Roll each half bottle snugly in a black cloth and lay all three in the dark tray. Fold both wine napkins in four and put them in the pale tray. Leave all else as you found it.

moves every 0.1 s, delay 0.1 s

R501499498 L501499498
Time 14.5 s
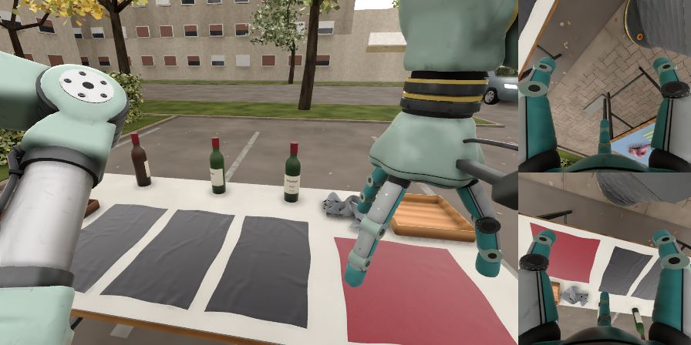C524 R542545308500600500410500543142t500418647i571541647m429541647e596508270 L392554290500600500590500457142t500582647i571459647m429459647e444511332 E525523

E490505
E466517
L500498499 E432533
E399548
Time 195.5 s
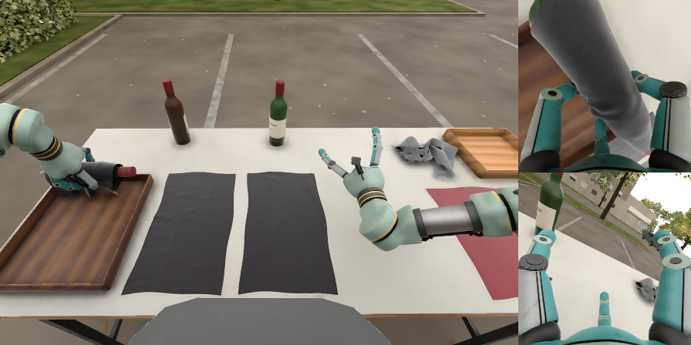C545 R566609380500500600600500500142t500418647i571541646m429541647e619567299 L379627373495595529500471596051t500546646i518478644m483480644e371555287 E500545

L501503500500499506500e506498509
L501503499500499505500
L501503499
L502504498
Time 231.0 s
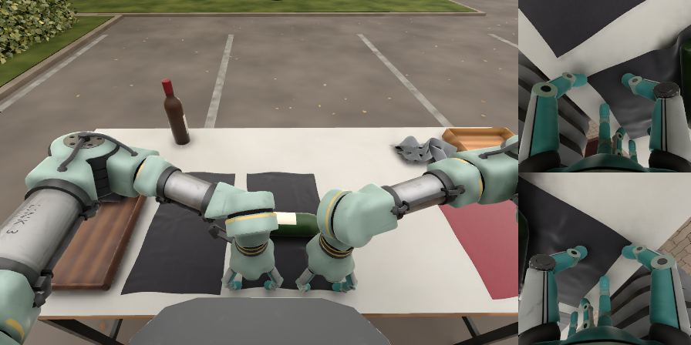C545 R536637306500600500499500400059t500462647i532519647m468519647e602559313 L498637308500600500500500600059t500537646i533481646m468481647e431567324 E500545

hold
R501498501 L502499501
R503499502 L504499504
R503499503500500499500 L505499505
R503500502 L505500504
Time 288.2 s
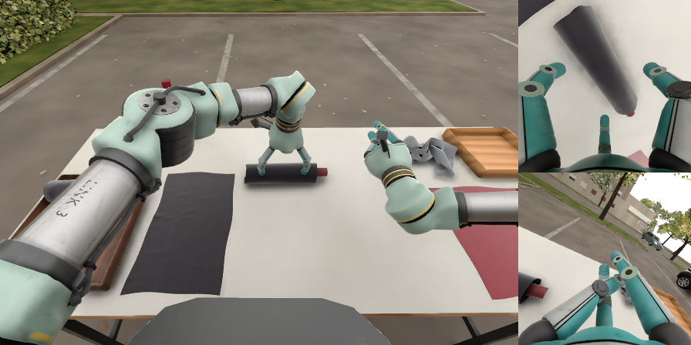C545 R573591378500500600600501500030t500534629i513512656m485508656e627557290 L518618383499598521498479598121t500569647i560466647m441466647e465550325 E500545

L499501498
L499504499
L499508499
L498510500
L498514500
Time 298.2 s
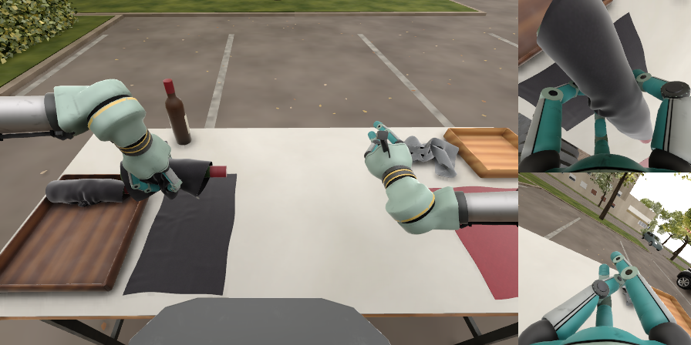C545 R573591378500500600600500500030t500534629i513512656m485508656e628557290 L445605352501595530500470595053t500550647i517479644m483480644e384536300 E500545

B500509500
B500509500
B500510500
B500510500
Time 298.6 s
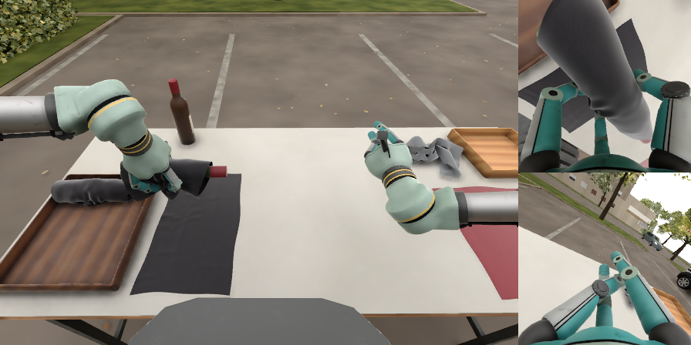C545 R573591378500500600600500500030t500534629i513512656m485508656e628557290 L445605352501595530500470595052t500550647i517479644m483480644e384536300 E500545

B500510500
B500510500
B500510500
B500509500
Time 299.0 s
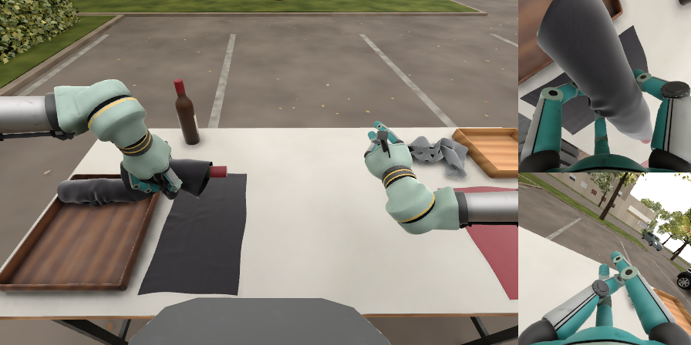C545 R573591378500500600600500500030t500534629i513512656m485508656e628557290 L445605352501595530500470595052t500550647i517479644m483480644e384536300 E500545

B500507500
B500506500
B500504500
B500503500
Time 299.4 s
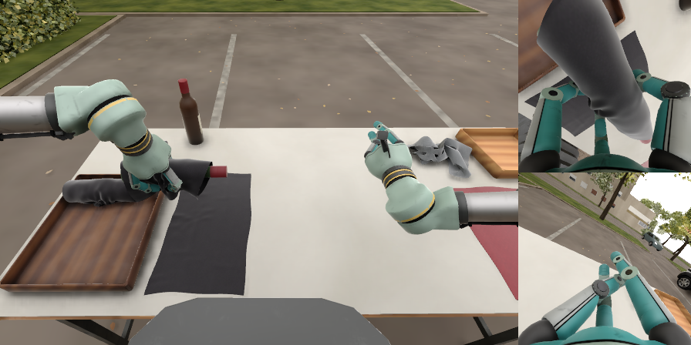C545 R574591378500500600600500500030t500534629i513512656m485508656e628557290 L446605352501595530500470595052t500550647i517479644m483480644e385536300 E500545

hold
hold
B500501500
hold
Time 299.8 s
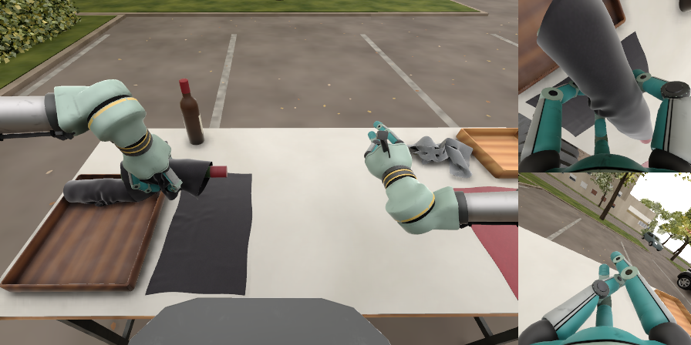C545 R573591378500500600600500500030t500534629i513512656m485508656e628557290 L445605352501595530500470595052t500550647i517479644m483480644e384536300 E500545

B500503500
B500504500
B500505500
B500505500
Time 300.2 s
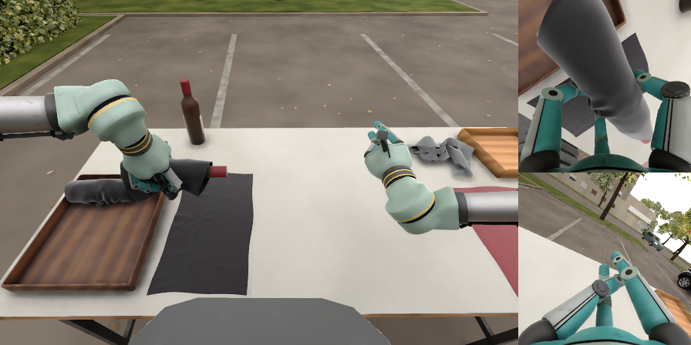C545 R573591378500500600600500500030t500534629i513512656m485508656e628557290 L445605352501595530500470595052t500550647i517479644m483480644e384536300 E500545

B500506500
B500506500
B500507500
B500508500
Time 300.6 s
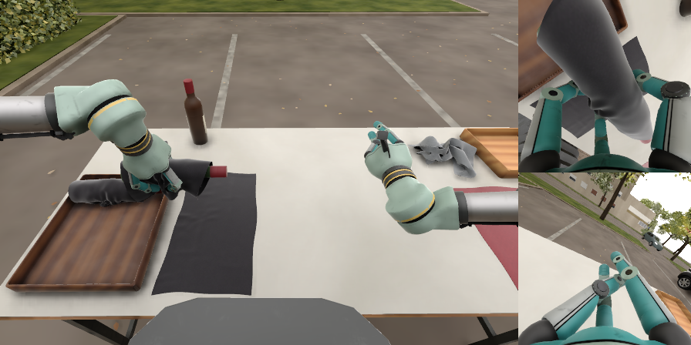C545 R573591378500500600600500500030t500534629i513512656m485508656e628557290 L445605352501595530500470595052t500550647i517479644m483480644e384536300 E500545

B500508500
B500509500
B500509500
B500510500
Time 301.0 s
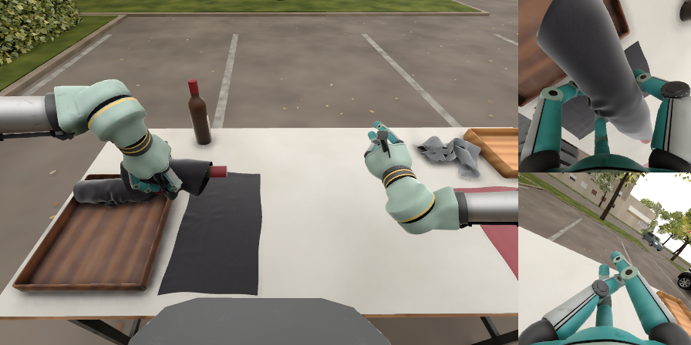C545 R573591378500500600600500500030t500534629i513512656m485508656e628557290 L445605352501595530500470595052t500550647i517479644m483480644e384536300 E500545

B500510500
B500511500
B500511500
B500511500
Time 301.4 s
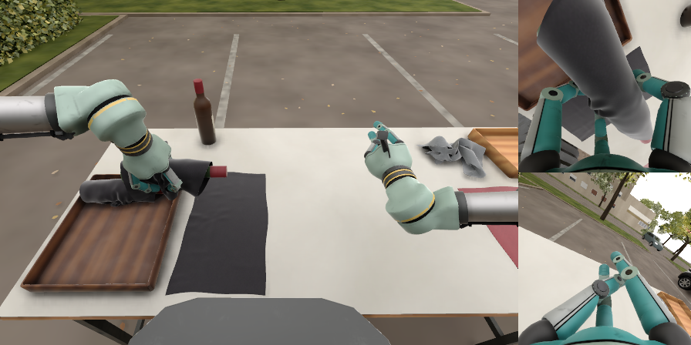C545 R573591378500500600600500500030t500534629i513512656m485508656e628557290 L445605352501595530500470595052t500550647i517479644m483480644e384536300 E500545

B500511500
B500511500
B500511500
B500511500
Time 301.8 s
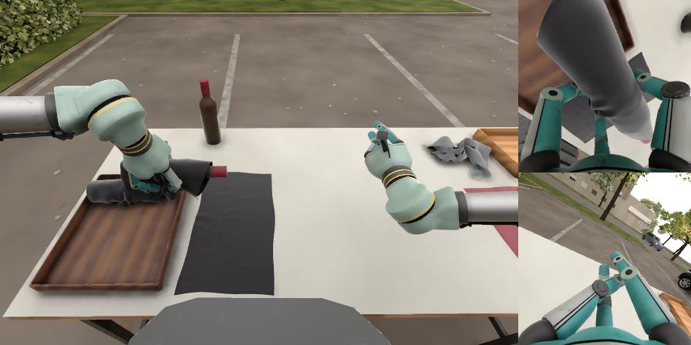C545 R573591378500500600600500500030t500534629i513512656m485508656e628557290 L445605352501595530500470595052t500550647i517479644m483480644e384536300 E500545

B500511500
B500510500
B500510500
B500510500
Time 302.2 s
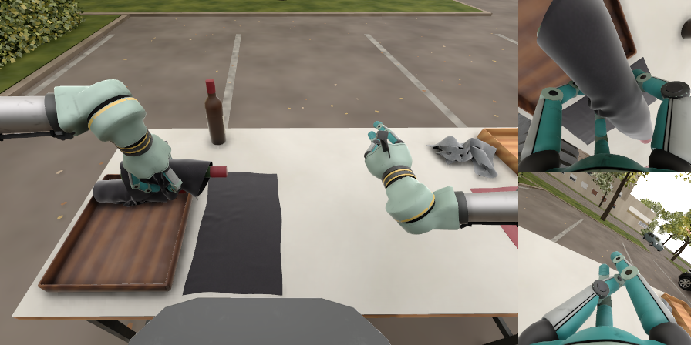C545 R573591378500500600600500500030t500534629i513512656m485508656e628557290 L445605352501595530500470595052t500550647i517479644m483480644e384536300 E500545

B500510500
B500509500
B500508500
B500508500
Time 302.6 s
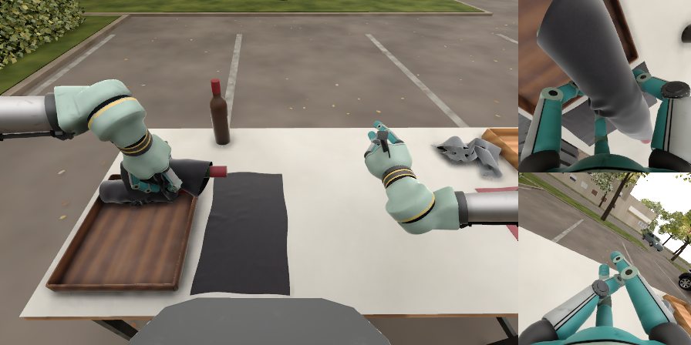C545 R574591378500500600600500500030t500534629i513512656m485508656e628557290 L446605352501595530500470595052t500550647i517479644m483480644e385536300 E500545

B500508500
B500507500
B500506500
B500505500
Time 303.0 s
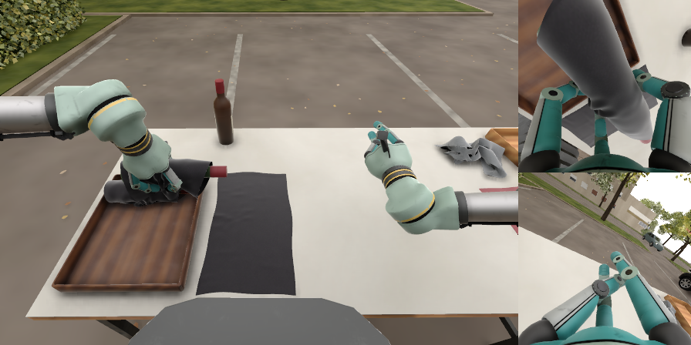C545 R573591378500500600600500500030t500534629i513512656m485508656e628557290 L445605352501595530500470595052t500550647i517479644m483480644e384536300 E500545

B500505500
B500504500
B500503500
B500502500
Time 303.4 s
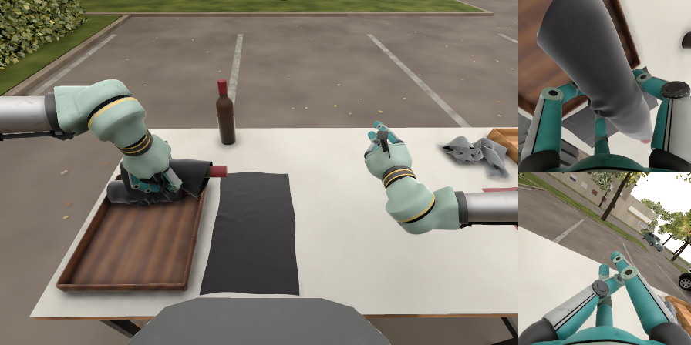C545 R573591378500500600600500500030t500534629i513512656m485508656e628557290 L445605352501595530500470595052t500550647i517479644m483480644e384536300 E500545

B500502500
hold
hold
B499501500
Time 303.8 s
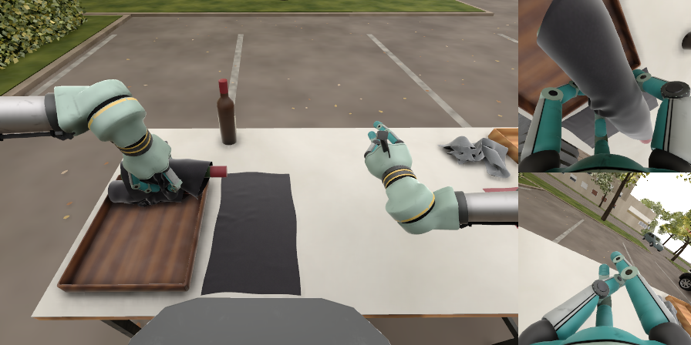C545 R573591378500500600600500500030t500534629i513512656m485508656e628557290 L445605352501595530500470595052t500550647i517479644m483480644e384536300 E500545

B499503500
B500505500
B500506500
B500507500
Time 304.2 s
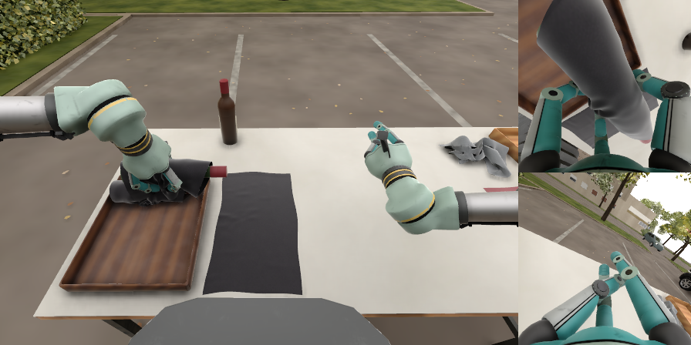C545 R573591379500500600600500500030t500534629i513512656m485508656e628557290 L445605352501595530500470595052t500550647i517479644m483480644e384536300 E500545

B500508500
B500509500
B500510500
B500510500
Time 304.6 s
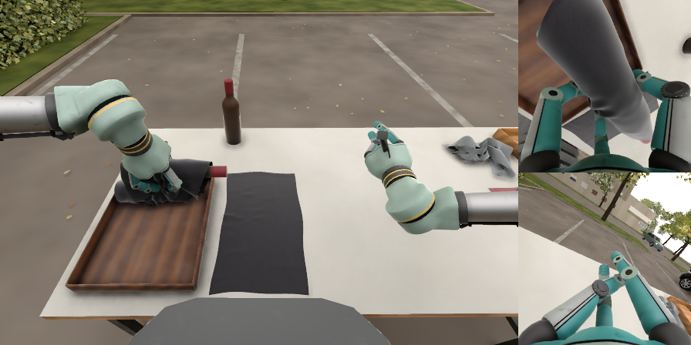C545 R573591378500500600600500500030t500534629i513512656m485508656e628557290 L445605352501595530500470596052t500550647i517479644m483480644e384536300 E500545

B500510500
B500511500
B500511500
B500510500
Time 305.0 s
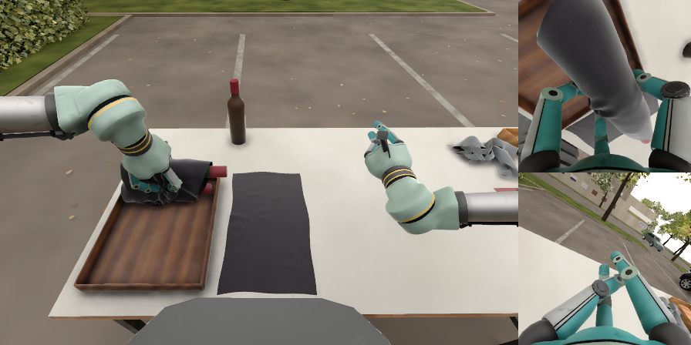C545 R573591378500500600600500500030t500534629i513512656m485508656e628557290 L445605352501595530500470595052t500550647i517479644m483480644e384536300 E500545

B500509500
B500509500
B500508500
B500507500
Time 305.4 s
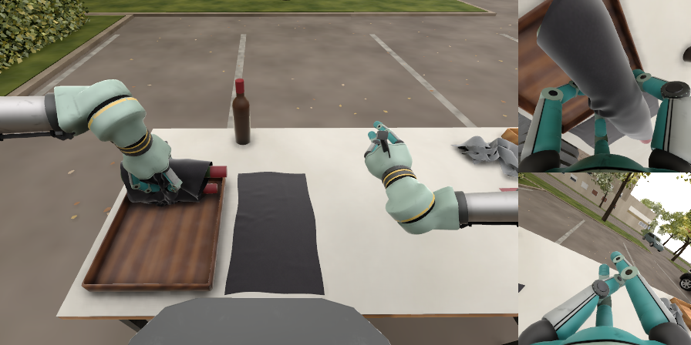C545 R573591378500500600600500500030t500534629i513512656m485508656e628557290 L445605352501595530500470595052t500550647i517479644m483480644e384536300 E500545

B500506500
B500505500
B500504500
hold
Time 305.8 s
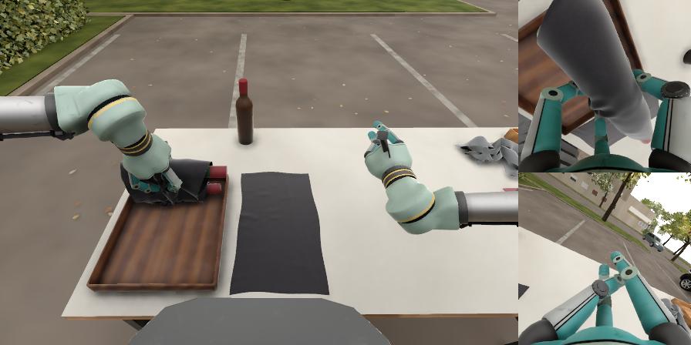C545 R573591378500500600600500500030t500534629i513512656m485508656e628557290 L445605352501595530500470595052t500550647i517479644m483480644e384536300 E500545

B500503500
B500509500
B500517500
B500518500
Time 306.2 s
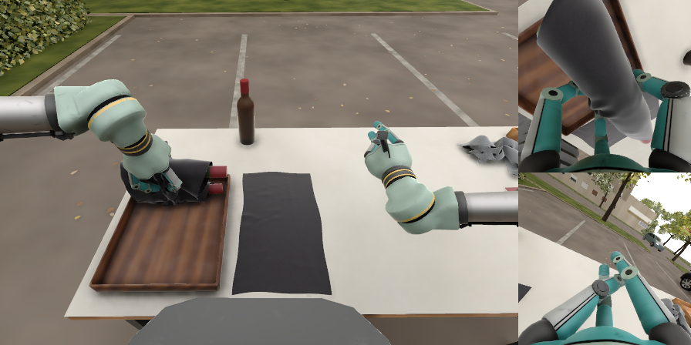C545 R573591379500500600600501500030t500534629i513512656m485508656e626557290 L445605352500595530500470595052t500550647i517479644m483480644e382536300 E500545

B500511500
hold
hold
hold
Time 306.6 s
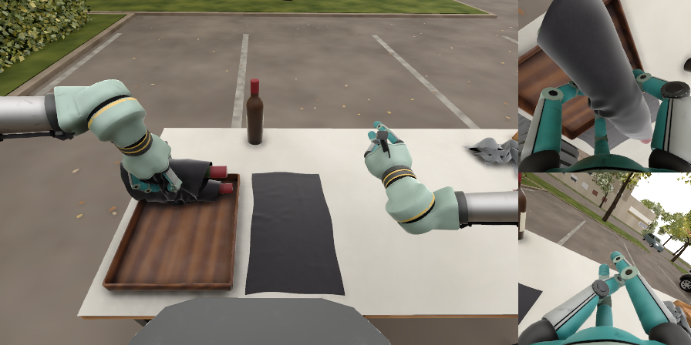C545 R574591378500500600600500500030t500534629i513512656m485508656e629557290 L446605352501596530500470596052t500550647i517479644m484480644e386536301 E500545

hold
hold
hold
hold
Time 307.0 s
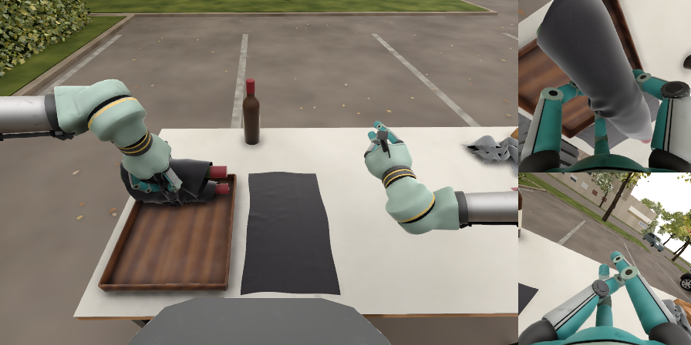C545 R573591378500500600600500500030t500534629i513512656m485508656e628557290 L445605352501595530500470595052t500550647i517479644m484480644e384536300 E500545

hold
hold
hold
hold
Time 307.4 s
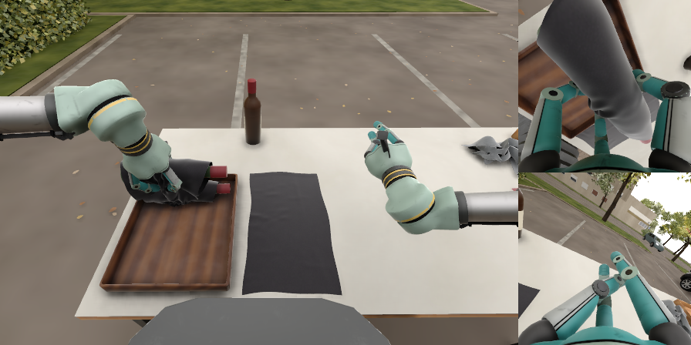C545 R573591378500500600600500500030t500534629i513512656m485508656e628557290 L445605352501595530500470595052t500550647i517479644m484480644e384536300 E500545

hold
L498499498
L498502497
L496507496
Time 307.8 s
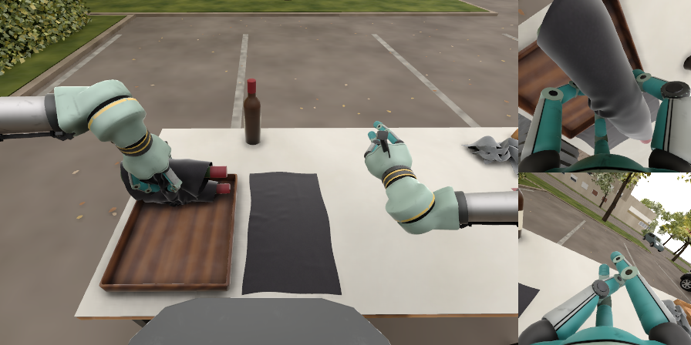C545 R573591378500500600600500500030t500534629i513512656m485508656e628557290 L445606352501595530500470595052t500550647i517479644m484480644e384537300 E500545

L496510495501500500500
L495515494
L495517494
L495519494501500501500
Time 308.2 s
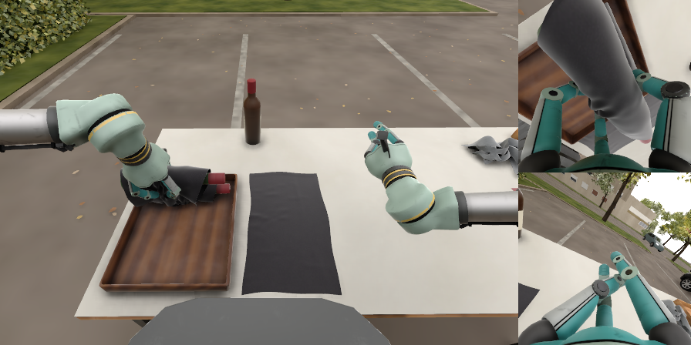C545 R573591378500500600600500500030t500534629i513512656m485508656e628557290 L443612350501595530500470595052t500550647i517479644m484480644e382540299 E500545

L497520494
L498520494
L500520494501500500500
L500517495
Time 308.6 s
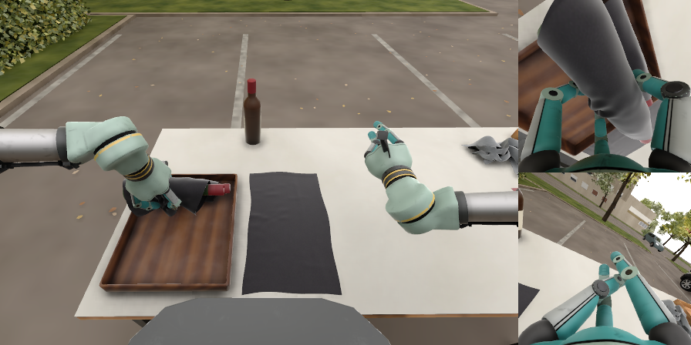C545 R573591379500500600600500500030t500534629i513512656m485508656e628557290 L442620349500595530500470595052t500550647i517479644m484480644e382545300 E500545

L500514496
L500510497
L500506498
L500502498
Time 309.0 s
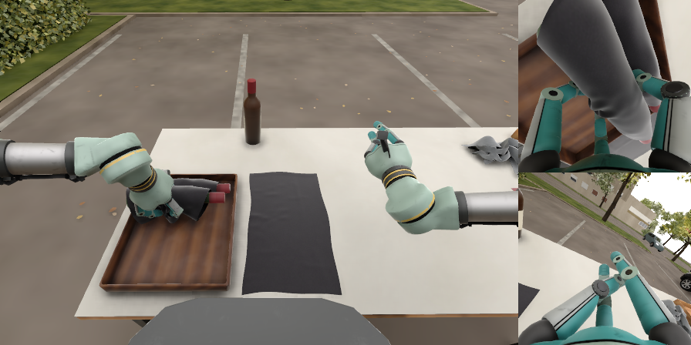C545 R573591378500500600600500500030t500534629i513512656m485508656e628557290 L442626348500595531500469595052t500550647i517479644m484480644e382549300 E500545

hold
hold
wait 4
L501498498
L501499498
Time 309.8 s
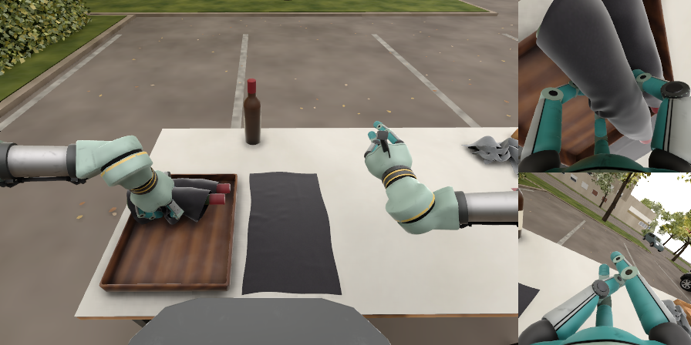C545 R573591379500500600600500500030t500534629i513512656m485508656e628557290 L442626348500595531500469595052t500550646i517479644m484480644e382549300 E500545

L501502497
L500503497
L500504496
L500504497
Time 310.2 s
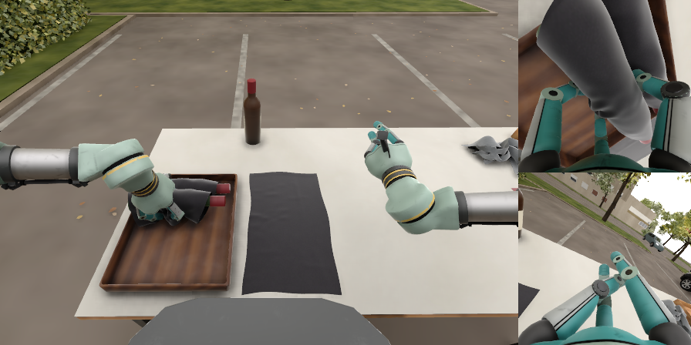C545 R573591379500500600600500500030t500534629i513512656m485508656e628557290 L443628348500595531500469595052t500550646i517479644m484480644e382550300 E500545

L500504497
L500504497
L500504497
L500504496
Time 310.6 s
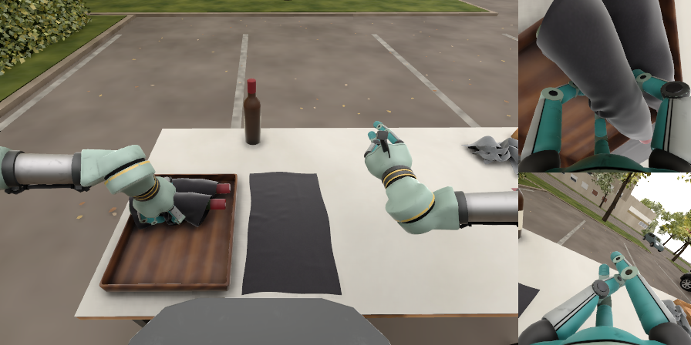C545 R573591379500500600600500500030t500534629i513512656m485508656e628557290 L442631347500595531500469595052t500550646i517479644m484480644e382552300 E500545

L500504496
L500503496
L500502495
L500500493e502501501
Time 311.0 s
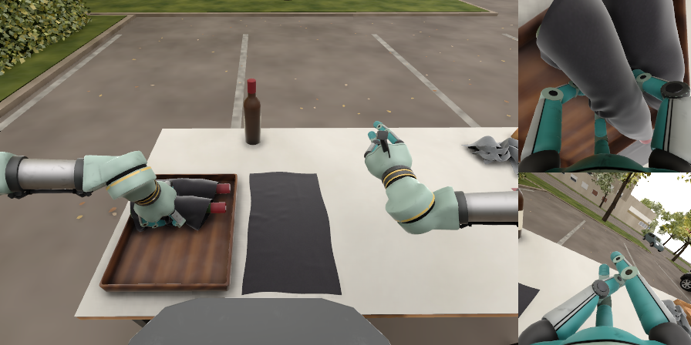C545 R573591379500500600600500500030t500534629i513512656m485508656e628557290 L442634346500595531500469595052t500550646i517479644m484480644e382554300 E500545

L500500491e500498500
L500499491
L500498491
L500498491
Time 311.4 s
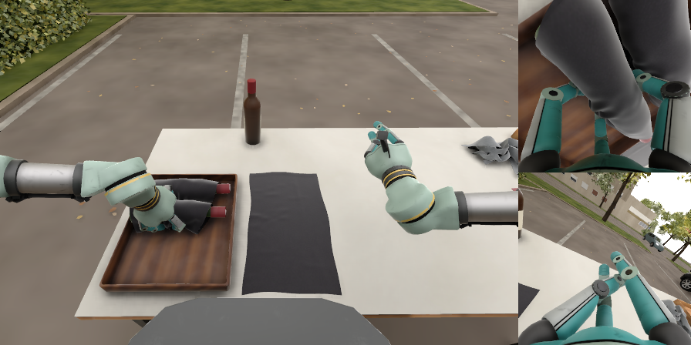C545 R573591379500500600600500500030t500534629i513512656m485508656e628557290 L442635344500595531500469595052t500550646i517480644m484480644e382554300 E500545

L500498491
L500498491
L500497493
L500497494
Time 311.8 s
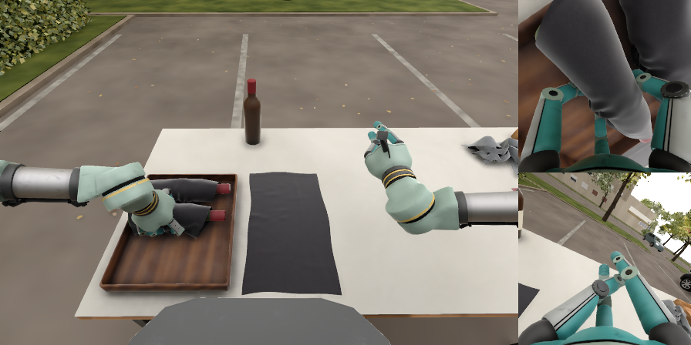C545 R573591379500500600600500500030t500534629i513512656m485508656e628557290 L442635341500595531500469595052t500550646i517480644m484480644e381554299 E500545

L501497496
hold
hold
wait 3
L500497498
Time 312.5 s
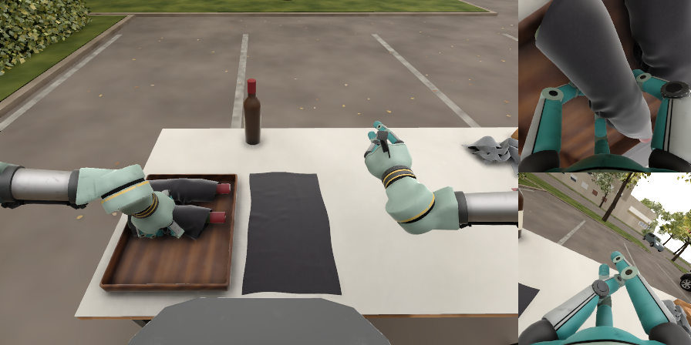C545 R573591379500500600600500500030t500534629i513512656m485508656e628557290 L442635340500595531500469595052t500550646i517480644m484480644e381554299 E500545

L500498498
L500499498
L500499498
L500499498
L500499498
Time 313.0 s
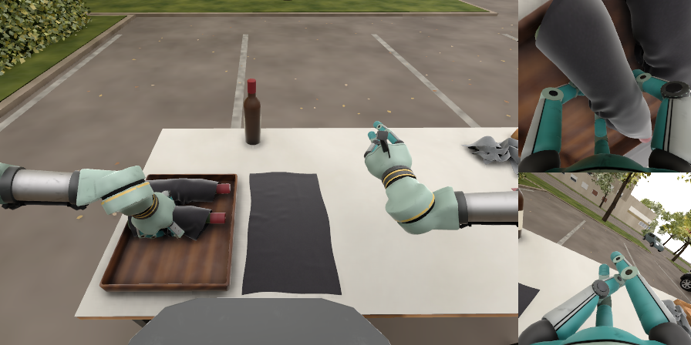C545 R573591379500500600600500500030t500534629i513512656m485508656e628557290 L442636340500595531500469595052t500550646i517480643m484480644e381555299 E500545

L500500498
hold
L500499498
L500499498
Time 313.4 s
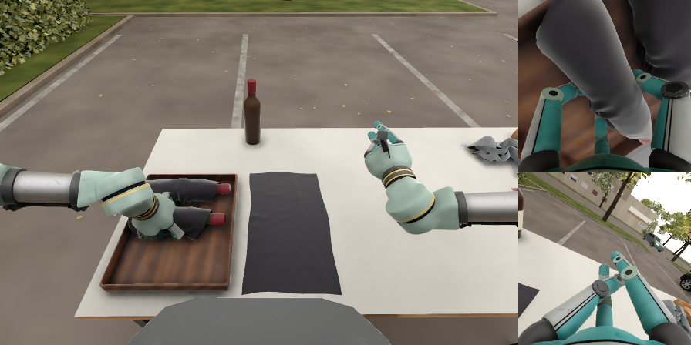C545 R573591379500500600600500500030t500534629i513512656m485508656e628557290 L442637340500595531500469595052t500550646i517480644m484480644e381555299 E500545

L500500498500501500500
L500500498m507515495
L500497499500500500500
hold
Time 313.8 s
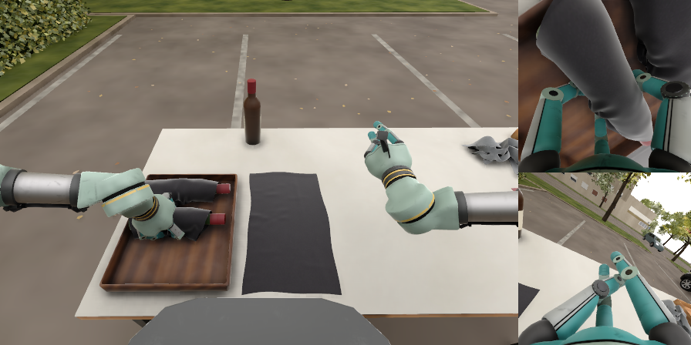C545 R573591379500500600600500500030t500534629i513512656m485508656e628557291 L442637340500595531501469595051t500549646i517480643m484480644e381555299 E500545

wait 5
Li494514496
Lt500479497i496513497m505513496
Lt500480497i497513497m504513497
Lt500481497i497512497m503513497
L500499499i495508497m505508497
Lt500483498i499506499m501506499
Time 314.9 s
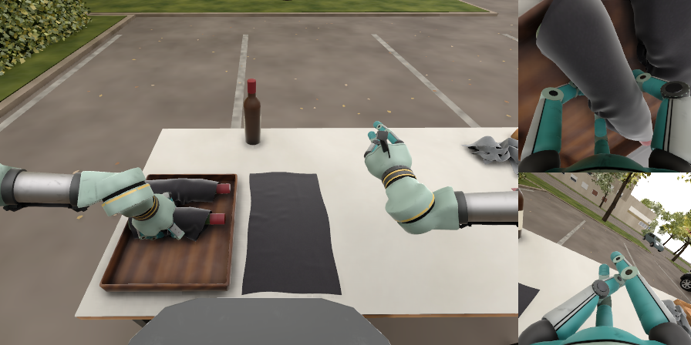C545 R573591379500500600600500500030t500534629i513512656m485508656e628557290 L442637340500595531500469595052t500549646i517479644m484479644e381555299 E500545

L500499499t500489499i508500501m491500501
Lt500494500i516496502m483496502
Li518496503m481496503
Lt500494500i518497503m481496503
Lt500496500i518497502m481497502
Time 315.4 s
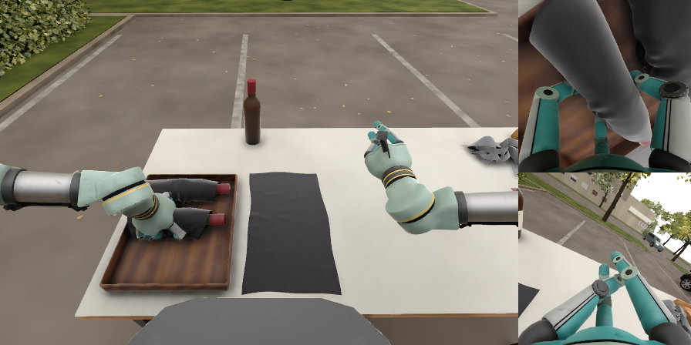C545 R573591379500500600600500500030t500534629i513512656m485508656e628557291 L442636340500595531500469595064t500547647i527475645m473475645e381555299 E500545

Li518498502m482498501
Li517500501m483500501
Lt500496500i515502501m485502501
Lt500498499i516503500m486503500
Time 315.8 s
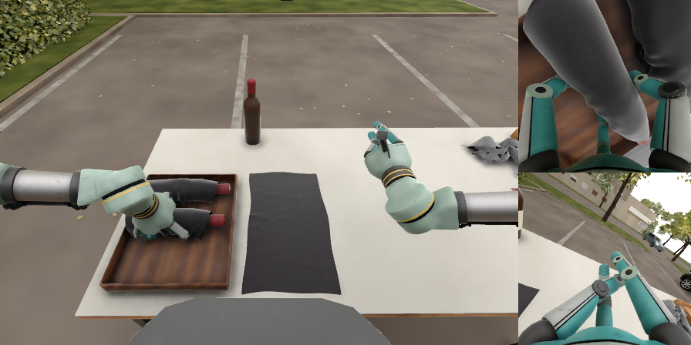C545 R573591379500500600600500500030t500534629i513512656m485508656e628557291 L442636340500595531500469595078t500546647i539474646m459474646e381555299 E500545

hold
Lt500501499i513501500m488501500
Lm490500500
Lt500503500i511498500m489498500
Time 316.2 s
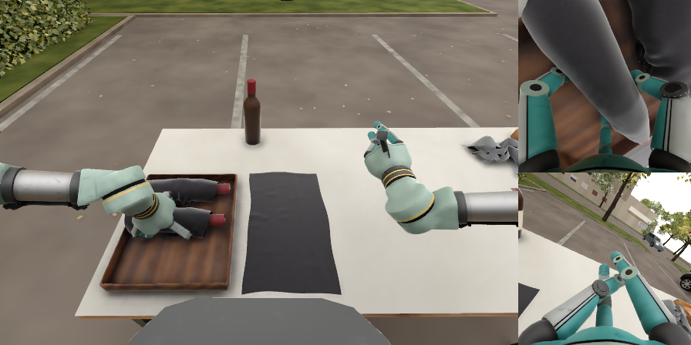C545 R573591379500500600600500500030t500534629i513512656m485508656e628557291 L442636340500595530500470595088t500549646i548477646m452476646e381555299 E500545

Lt500503500i509498500m492498500
Lt500506500i509497500m491497500
Lt500506500i508496500m494494500
Lt500504500i505496500m496494500
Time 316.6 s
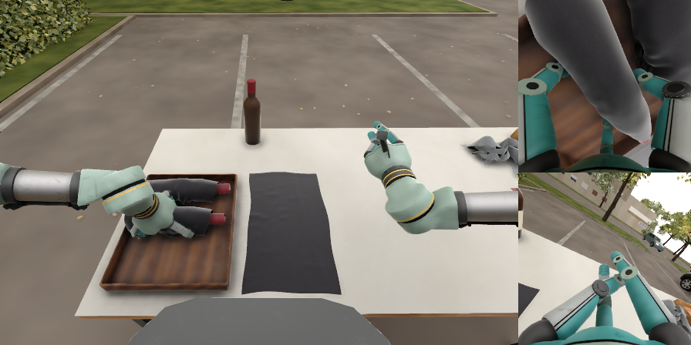C545 R573591379500500600600500500030t500534629i513512656m485508656e628557291 L442636341500595531500469595101t500554646i556477646m444476646e381555299 E500545

Li503495500m499494500
Li500495500m500494500
Li499495500m501494500
Li497495500m502494500
Li496495500m502496500
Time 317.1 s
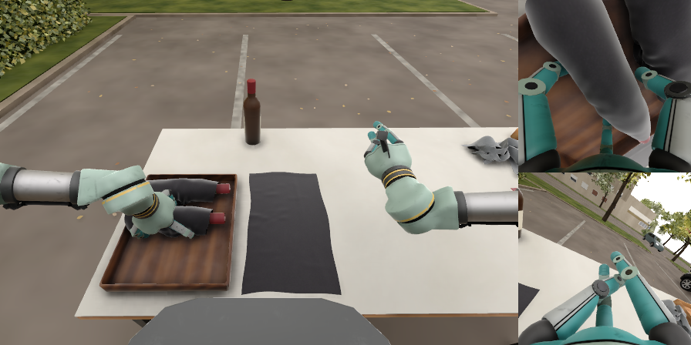C545 R573591379500500600600500500030t500534629i513512656m485508656e628557291 L442636341500595531500469595105t500557646i557474646m444473646e381555299 E500545

Li495495500m504496500
Li494495500m505496500
Li493495500m506496500
Li492495501m507496501
Li492494501m507495501
L500499499i492495501m507496501
Li492496501m507496501
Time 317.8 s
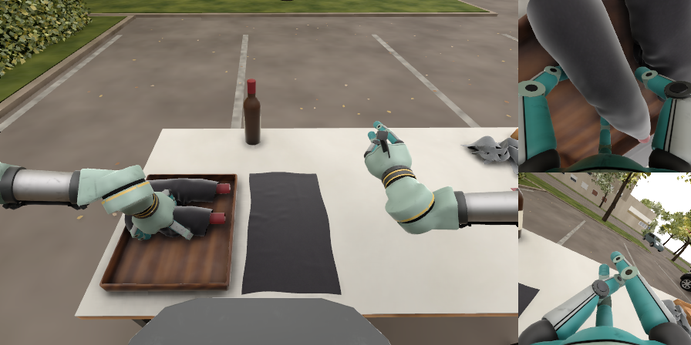C545 R573591379500500600600500500030t500534629i513512656m485508656e628557291 L442636341500595531500469595100t500557646i550469646m450470646e381555299 E500545

hold
Lm503500500
L499501498
L500499499
Li498500500m499502500
Li499500500m497503500
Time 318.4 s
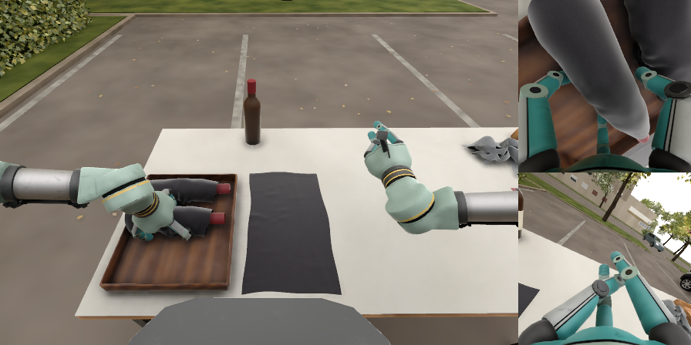C545 R573591379500500600600500500030t500534629i513512656m485508656e628557291 L443635341500595531500469595096t500557646i545467647m454469647e381554299 E500545

Li503504500
Lt500501500i504501500m497501500
L499501497t500509500i512499500m490496500
L498504496t500513500i514495500m488494500
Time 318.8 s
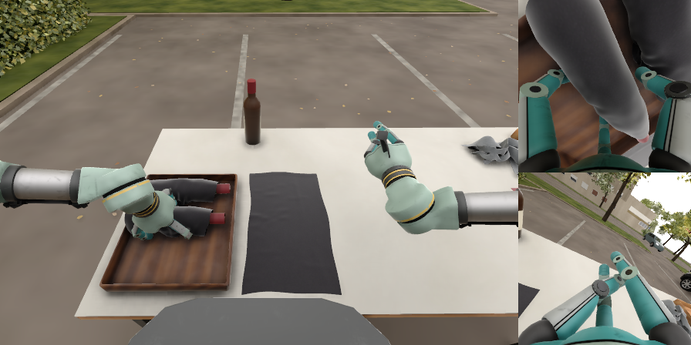C545 R573591379500500600600500500030t500534629i513512656m485508656e628557291 L443635341500595531500469595101t500559647i549469647m450470647e381555299 E500545

L498505496i513495500
Lt500506500i512494499m493495500
L498504497i511493498m494495499
Li510493498m494494499
